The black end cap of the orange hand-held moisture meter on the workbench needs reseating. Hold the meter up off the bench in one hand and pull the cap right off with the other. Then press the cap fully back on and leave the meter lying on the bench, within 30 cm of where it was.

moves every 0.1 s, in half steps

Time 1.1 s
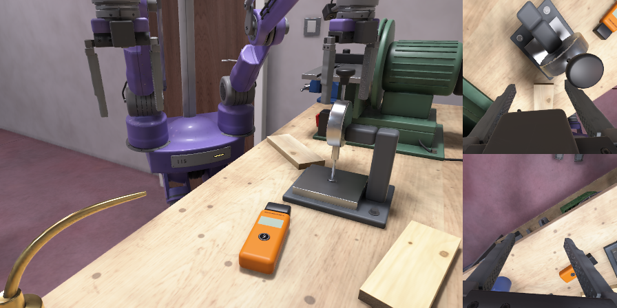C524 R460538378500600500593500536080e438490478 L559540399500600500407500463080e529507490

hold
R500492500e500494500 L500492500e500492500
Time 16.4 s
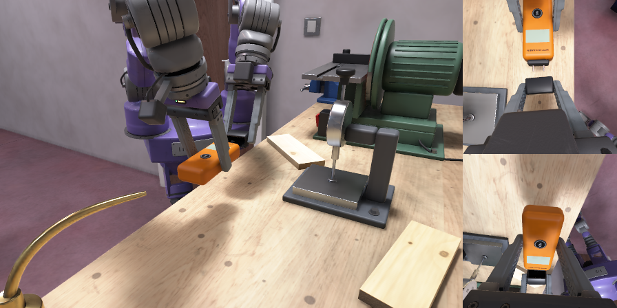C524 R494558366517594530412501548052e451498447 L505557389483589458408501540042e515469514

L484500475508494496500
L493502487
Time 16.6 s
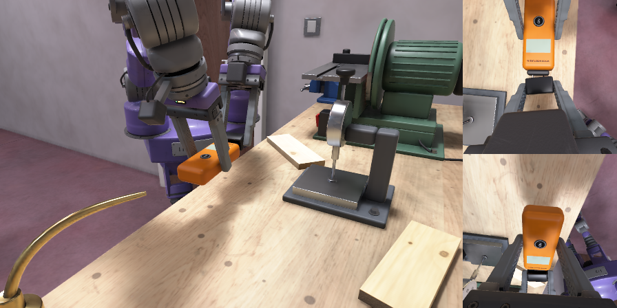C524 R494558366517594530412501548052e451498447 L503557386485591461407502538042e514471510

L497504495
L500506497
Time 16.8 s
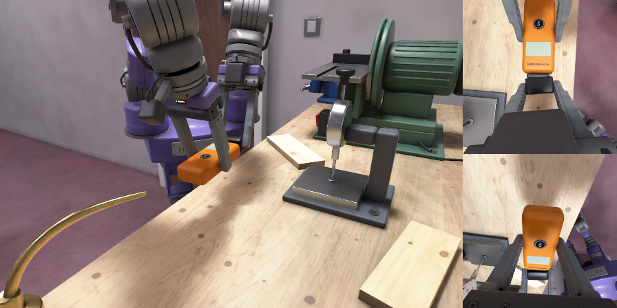C524 R494558366517594530412501548052e451498447 L503557385485591461407501538042e514471509

L501506498
L508504496
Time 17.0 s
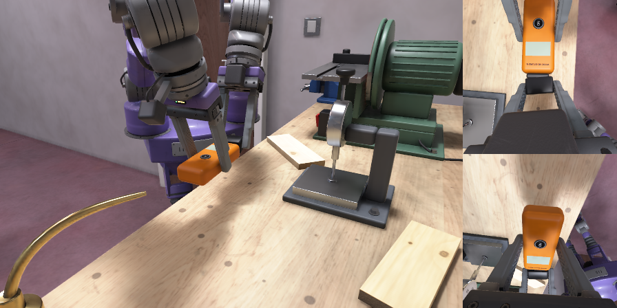C524 R494558366517594530412501548052e451498447 L503558385485591461407501538042e514471509

L512502491
L507502491497502500500
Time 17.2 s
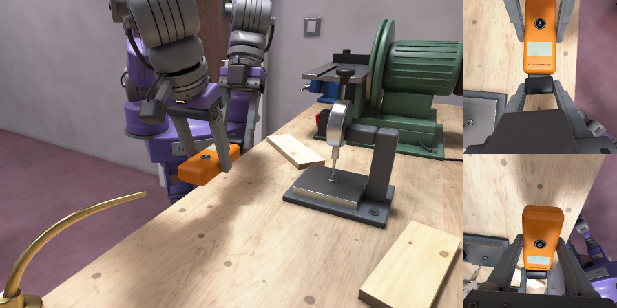C524 R494558366517594529412501548052e451497447 L504558385485591461408501538042e514472508

L500502490493502502500
L497502490485506506500
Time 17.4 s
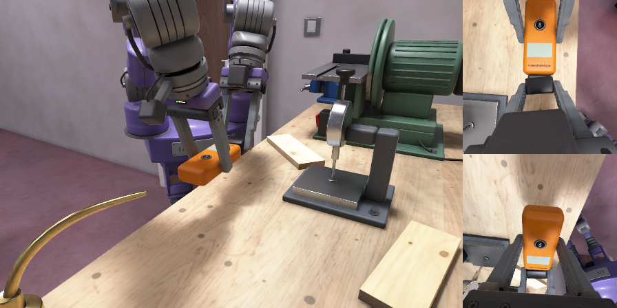C524 R494558366517594529413501549052e451497447 L503558384483590459408501539042e514472508

L494502488481512508500
L491500483483512509500
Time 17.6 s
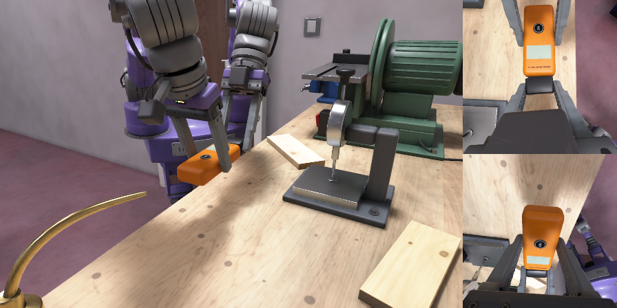C524 R494558366517594529413501549052e451498447 L503558383479586454410501543042e515471510

L487500477487508507500
L488500480491504505500
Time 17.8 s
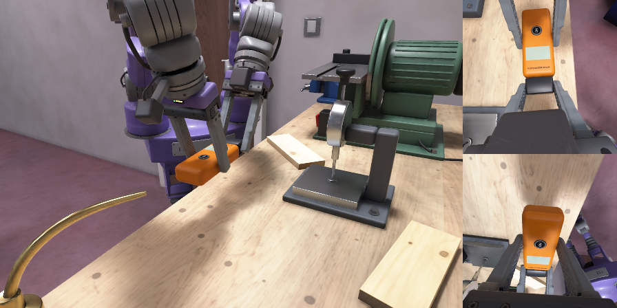C524 R493558365517594529413501549052e451498446 L502558382475584451412500547042e515471509

hold
hold
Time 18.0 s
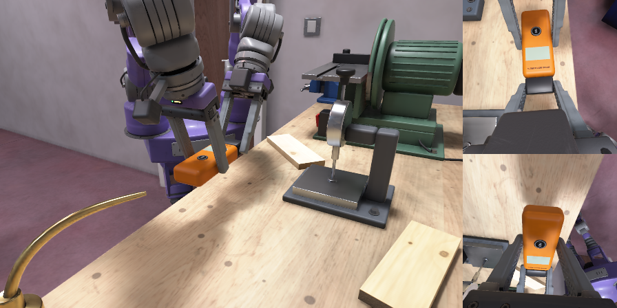C524 R492558365517594529413501549052e451498446 L502558381474583451412500547042e515471509

hold
L492500484
